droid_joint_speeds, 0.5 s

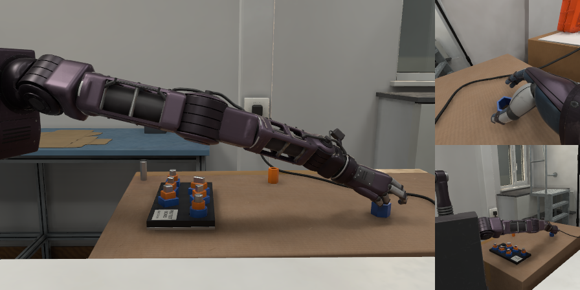R joints 42 78 -60 42 41 -25 129, 416 -781 51, 72 -25 -64, -33 -95 0, 67, tips 13 -1 104, 20 79 105, 5 79 105, -8 34 55, -18 33 50. Torso joints 653. Base. Camera -503 -774 321, 90 39 -19, 40 -92 1

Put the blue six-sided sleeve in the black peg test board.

[-0.07, -0.10, 0.01, -0.13, -0.08, 0.09, 0.09, 0.30, 0.000, 0.012, 0.000, 0.001, -0.009, 0.000, 0.000, -0.014, 0.000, 0.000, 0.000, 0.000, 0.000, 0.000, 0.000, 0.002, 0.000, 0.000, 0.000]
